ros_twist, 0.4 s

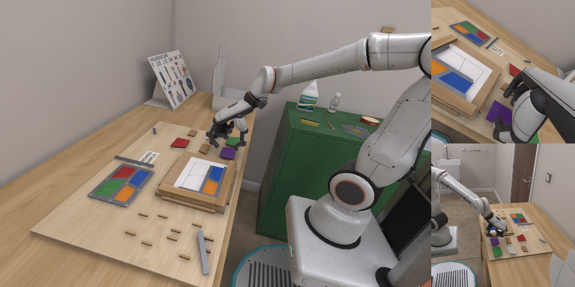R 456 -159 58, -12 7 -99, 99 -1 -12, 36, tips 22 27 164, 21 106 166, 9 62 105, -14 58 94, -30 56 85. Base. Camera 391 541 484, 13 -85 -51, -97 -22 12

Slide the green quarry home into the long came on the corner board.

twist: {linear: {x: -0.034, y: -0.210, z: -0.001}, angular: {x: 0.06, y: -0.14, z: -0.01}}
gripper: {position: 0.036}
thumb: {thumb_x: 0.000, thumb_y: -0.001, thumb_z: 0.002}
index: {index_x: 0.000, index_y: 0.000, index_z: 0.000}
middle: {middle_x: 0.000, middle_y: 0.000, middle_z: 0.000}
ring: {ring_x: 0.000, ring_y: 0.000, ring_z: 0.000}
little: {little_x: 0.000, little_y: 0.000, little_z: 0.000}
cmd_vel: {linear: {x: 0.000, y: 0.000}, angular: {z: 0.000}}
